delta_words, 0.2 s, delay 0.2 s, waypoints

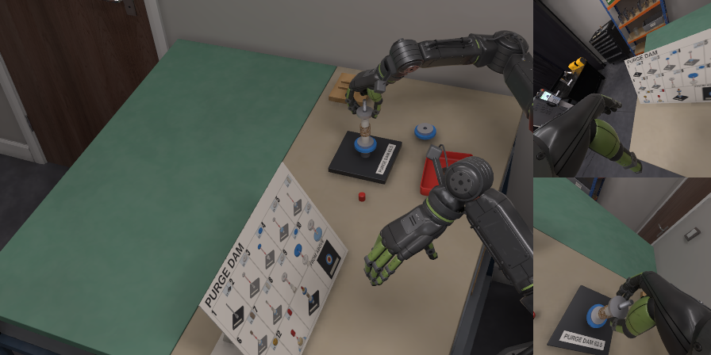R 121 1283 1510, -1 100 0, -84 -1 54, 37, tips 15 19 125, 24 71 126, 6 71 125, -10 42 56, -22 41 51. L 131 1095 860, 0 100 0, 98 0 21, 96, tips 15 12 123, 21 -106 124, 4 -106 125, -13 -107 122, -28 -104 102. Base. Camera 1459, -7 70 71, 99 10 0

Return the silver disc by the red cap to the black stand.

R down 11 tipaway 0 close 14t501512498i499494499m500494499r500500500l501499501 L right 0 tipaway 0 B500500499
